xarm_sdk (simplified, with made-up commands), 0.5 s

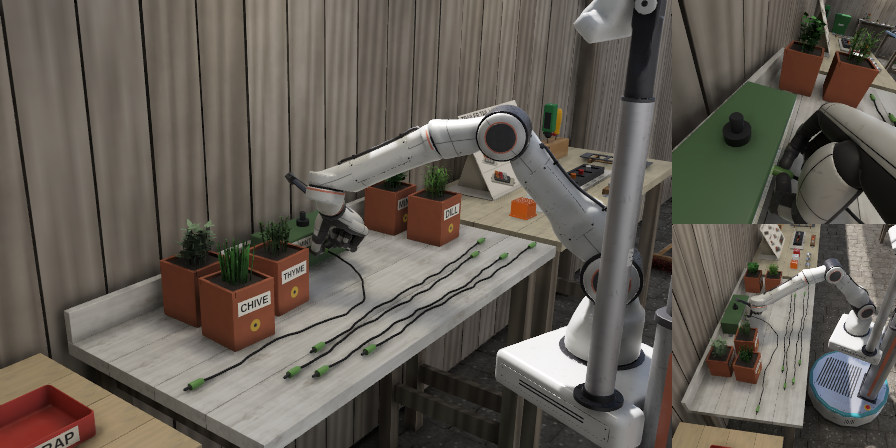R 706 291 885, 39 13 -91, 30 -95 0, 0, tips 23 51 155, 27 77 157, 9 64 89, -15 61 80, -32 59 73. Base. Camera -813 1206 1573, 80 -50 -33, -53 -85 0
arm.set_servo_cartesian([706.2, 290.9, 884.9, -179.9, -24.4, 17.4])
arm.set_gripper_position(0)
arm.move_thumb(23.1, 50.6, 154.6)
arm.move_index(26.5, 77.4, 157.2)
arm.move_middle(9.3, 64.1, 88.7)
arm.move_ring(-14.8, 60.8, 79.7)
arm.move_little(-31.5, 59.4, 72.5)
base.move(0.0, 0.0, 0.0)

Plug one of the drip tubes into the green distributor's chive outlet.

arm.set_servo_cartesian([704.3, 289.7, 885.7, -179.9, -24.4, 17.4])
arm.set_gripper_position(69)
arm.move_thumb(24.1, 40.3, 154.7)
arm.move_index(24.8, 89.6, 156.4)
arm.move_middle(9.3, 62.1, 94.7)
arm.move_ring(-14.8, 59.8, 81.7)
arm.move_little(-30.5, 57.4, 75.5)
base.move(-0.1, -0.1, 0.0)
